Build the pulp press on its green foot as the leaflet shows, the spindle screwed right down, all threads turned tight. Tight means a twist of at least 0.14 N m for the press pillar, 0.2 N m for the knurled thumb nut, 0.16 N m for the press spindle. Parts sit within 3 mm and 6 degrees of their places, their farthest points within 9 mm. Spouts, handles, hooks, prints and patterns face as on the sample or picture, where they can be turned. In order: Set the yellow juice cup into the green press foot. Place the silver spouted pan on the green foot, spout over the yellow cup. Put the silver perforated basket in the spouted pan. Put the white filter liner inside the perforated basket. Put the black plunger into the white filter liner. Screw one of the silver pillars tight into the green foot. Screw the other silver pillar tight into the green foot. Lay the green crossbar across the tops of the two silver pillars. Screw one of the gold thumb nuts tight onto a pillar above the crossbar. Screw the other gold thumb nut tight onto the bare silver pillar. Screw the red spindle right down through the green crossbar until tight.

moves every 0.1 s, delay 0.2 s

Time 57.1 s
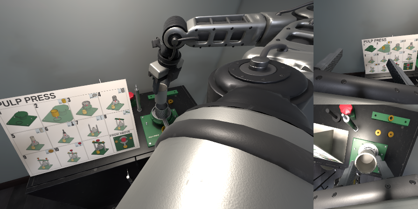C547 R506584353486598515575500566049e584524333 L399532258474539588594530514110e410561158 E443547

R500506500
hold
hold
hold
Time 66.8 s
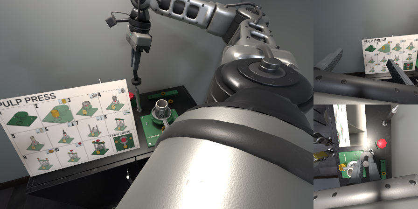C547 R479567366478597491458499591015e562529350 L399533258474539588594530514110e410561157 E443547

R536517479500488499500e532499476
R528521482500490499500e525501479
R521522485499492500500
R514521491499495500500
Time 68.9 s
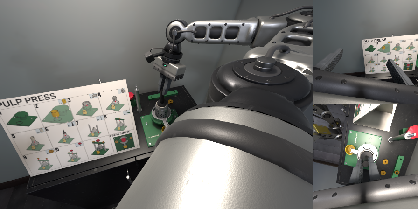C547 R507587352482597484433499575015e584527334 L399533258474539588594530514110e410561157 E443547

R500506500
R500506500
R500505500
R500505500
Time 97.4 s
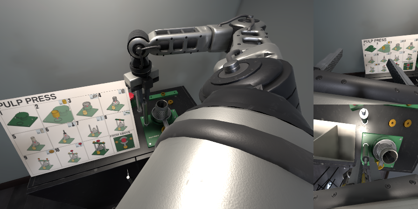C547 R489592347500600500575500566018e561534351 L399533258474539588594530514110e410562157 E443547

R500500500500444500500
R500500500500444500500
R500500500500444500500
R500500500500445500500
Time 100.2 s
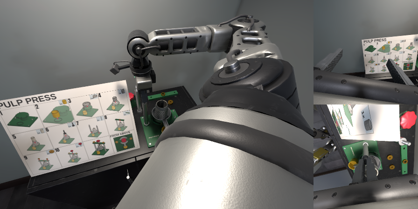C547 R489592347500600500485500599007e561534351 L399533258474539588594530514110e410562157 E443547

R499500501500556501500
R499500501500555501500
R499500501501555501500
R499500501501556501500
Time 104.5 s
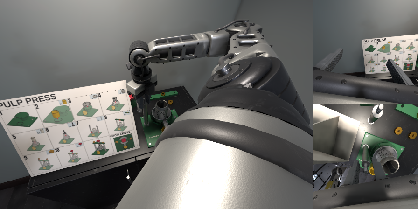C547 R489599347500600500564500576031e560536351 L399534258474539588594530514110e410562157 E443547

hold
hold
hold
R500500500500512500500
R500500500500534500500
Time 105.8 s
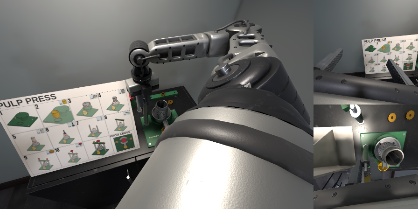C547 R489599347500600500589500546019e560537351 L399534258474539588594530514110e410562157 E443547

hold
hold
R500483500
R500466500500498500500
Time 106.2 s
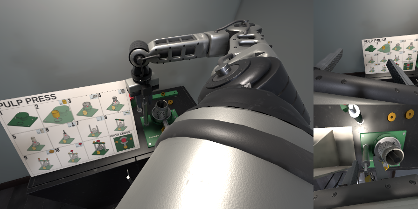C547 R489599347500600500589500545036e560537351 L399534258474539588594530514110e410562157 E443547

R500461500500492500500
R500466500500482500500
R500479500500466500500
R500492500500451500500
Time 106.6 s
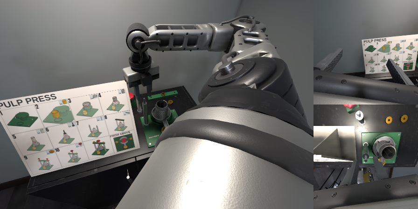C547 R489586347500600500585500552036e561534351 L399534258474539588594530514110e410562157 E443547

R500498500500445500500
R499499501500447500514
R497499508500463500500
R493501517500479500500
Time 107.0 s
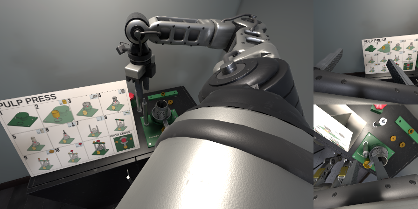C547 R489582347500600500532500595036e561534351 L399534258474539588594530514110e410562157 E443547

R489504525500486500500e487505505
R486507529500485500500e486509505
R486508530501485500500e484510505
R488508528501486500500
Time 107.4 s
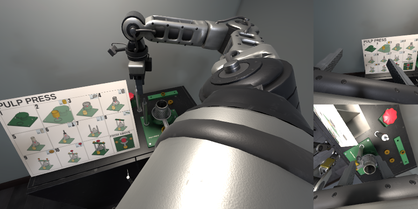C547 R485583355500600500499500600050e558536352 L399533258474539588594530514110e410562157 E443547

R489506525500488500500
R490506520500489500500
R492505516501491500500
R495503512501494500500
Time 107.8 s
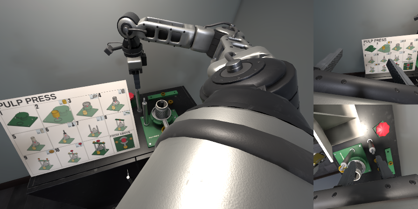C547 R480586366500600500481500598050e551540354 L399533258474539588594530514110e410562157 E443547

R497501507500497500500
hold
hold
hold
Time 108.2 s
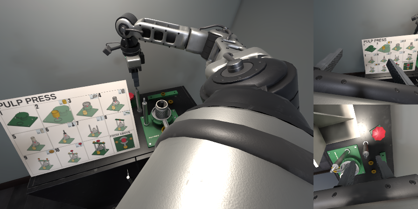C547 R478587371500600500471500596050e548542354 L399533258474539588594530514110e410562157 E443547

R500511500
R500522500
R500528500500500501500
R500529500
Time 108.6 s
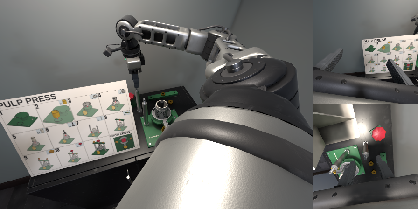C547 R478589371500600500471500596050e548542354 L399533258474539588594530514110e410562157 E443547

R500526500
R500522499
R500517500
R500512500
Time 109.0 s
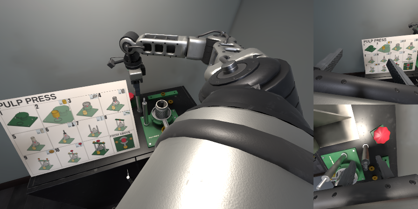C547 R478602371499600500471500596050e548545354 L399533258474539588594530514110e410562157 E443547

R500506500
hold
hold
hold
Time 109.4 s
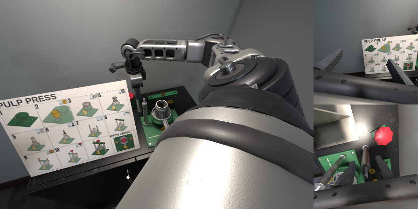C547 R478606371499600500471500596050e548546353 L399533258474539588594530514110e410562157 E443547

R500500500500500500462
hold
hold
hold
hold
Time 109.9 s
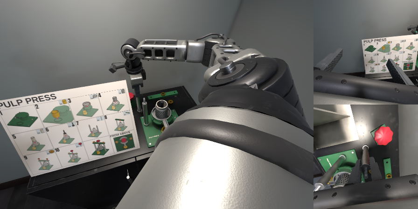C547 R478606371499600500471500596020e548546353 L399533258474539588594530514110e410562157 E443547

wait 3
R500490500
R503479501500498500500
R514470504501493500500
R526466507501488500500
R536467508500485500500
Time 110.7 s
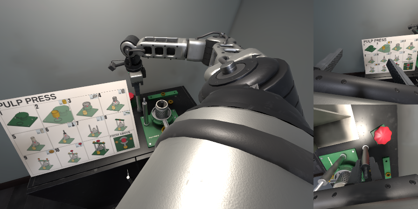C547 R478602371499600500470500595020e549545353 L399533258474539588594530514110e410562157 E443547

R542470507499484499500
R546475501500483499500
R547479494500483499500
R547489486500484499500
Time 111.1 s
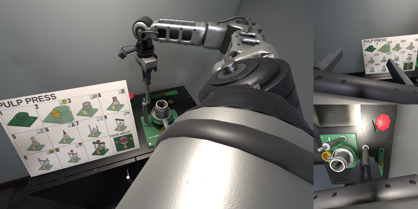C547 R490590374499600500454499589020e561534351 L399533258474539588594530514110e410562157 E443547

R545500481500485500500
R540510478500488500500
R534514477500493499500e520477474
R525516477500497499500
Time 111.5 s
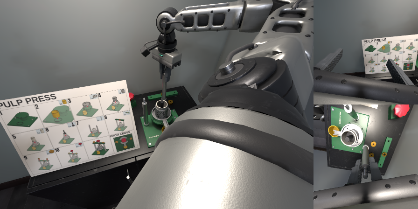C547 R512584369500600501432499573020e577516339 L399533258474539588594530514110e410562157 E443547

R518517479
R511518485
R505517492
R502514497
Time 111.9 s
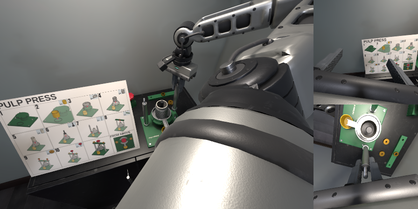C547 R523590361500600501427499568020e583508330 L399534258474539588594530514110e410562157 E443547

R500510500
R500505500
hold
hold
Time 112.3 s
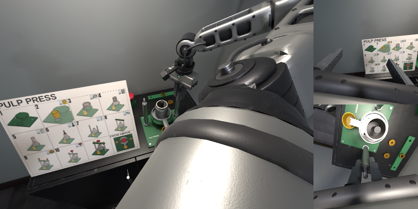C547 R525598357500600501427500569020e583508331 L399534258474539588594530514110e410562157 E443547

hold
R500500501499500500500
R500501503
R499502503499500501500
R499503501
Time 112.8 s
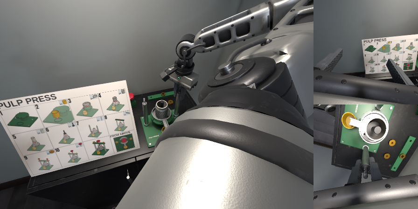C547 R525598357500600501427500569020e583509331 L399534258474539588594530514110e410562157 E443547

R500504500
R500505500
R500505500
R500505499
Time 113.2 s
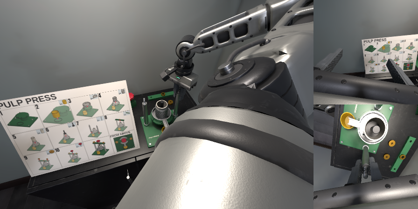C547 R525599358499600499427500569020e582509332 L399534258474539588594530514110e410562157 E443547

R500504500
R500504500
R500503500
hold
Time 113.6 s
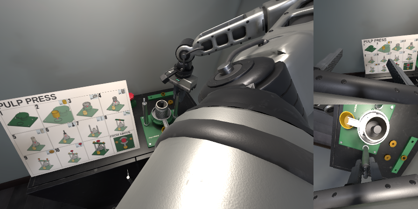C547 R525602358499600499427500569020e582510333 L399534258474539588594530514110e410562157 E443547

R500499500
hold
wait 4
R499499500500522500500
R499500500499545500500
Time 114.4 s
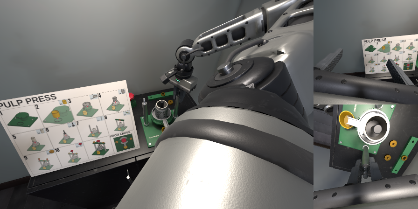C547 R525602358499600499427500569020e582510333 L399534258474539588594530514110e410562157 E443547

R499500500499555500500
R499500500499556499500
R499500500499556500500e501502500
R499500500499555500500
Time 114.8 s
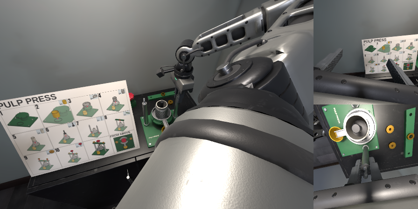C547 R525602358499600500481500598020e581510333 L399534258474539588594530514110e410562157 E443547

R499500500499555500500
R499500500499556500500
R499500500498556500500
R499500500498555500500
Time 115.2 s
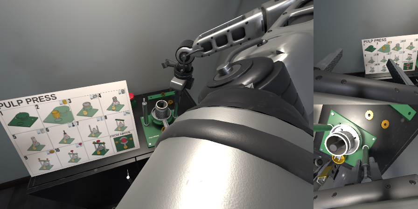C547 R525603358500600500559500581020e581510333 L399534258474539588594530514110e410562157 E443547

R499500500498555500500e501503500
R499500500498556500500
R499500500498556500500
R500500500498556501500
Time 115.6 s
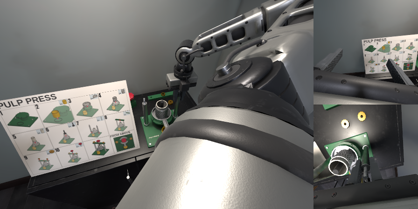C547 R525602358500600500597500523020e581509333 L399534258474539588594530514110e410562157 E443547

R500500500498556501500
R500500500498555501500e501503500
R500500500499555501500
R500500500499556501500
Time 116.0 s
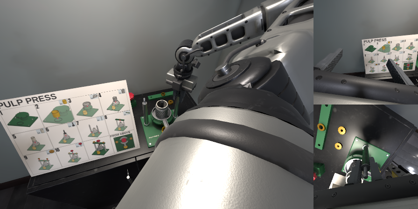C547 R525602358500600500577500436020e581509333 L399534258474539588594530514110e410562157 E443547

R500500500499556501500
R500500500499552501500
R500500500499533501500
hold
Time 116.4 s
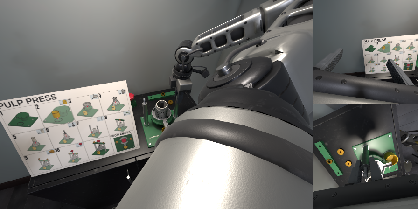C547 R525603358501600500507500400020e581510333 L399534258474539588594530514110e411562157 E443547

R500500500499502501500
hold
R500500500499500501511
hold
hold
